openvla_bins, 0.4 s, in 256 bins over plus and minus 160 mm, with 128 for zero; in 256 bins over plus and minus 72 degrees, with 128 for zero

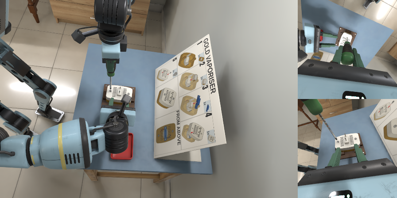R -111 11 736, -9 -45 89, 98 10 15, 42. L -125 -114 639, -18 46 87, -10 -89 45, 29. Camera 758, 18 -46 -87

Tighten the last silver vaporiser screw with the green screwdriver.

128 128 128 128 128 128 97 128 131 130 138 102 79 1
